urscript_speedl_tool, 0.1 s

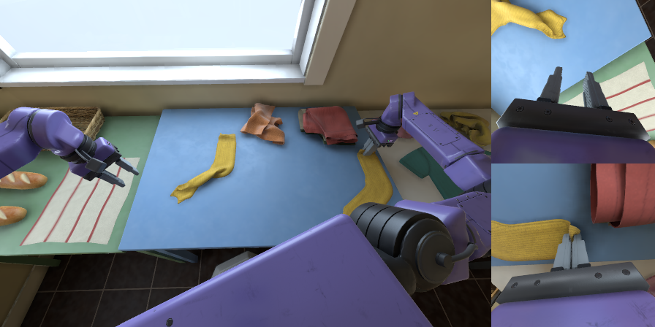R 487 590 436, 1 100 -9, -6 9 99, 6. L -348 471 257, 26 96 1, -70 20 -68, 39. Base. Head -24 57. Camera 1434, 0 84 54, 100 0 0

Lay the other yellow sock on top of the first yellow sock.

speedl(in_tool([0.000, 0.001, 0.000, 0.05, 0.00, -0.01]), a=5) # right
rq_move(235) # right
speedl(in_tool([0.000, 0.000, 0.000, 0.00, 0.00, 0.00]), a=5) # left
rq_move(150) # left
set_base([0.000, 0.000, 0.00])
set_head([0.00, 0.00])
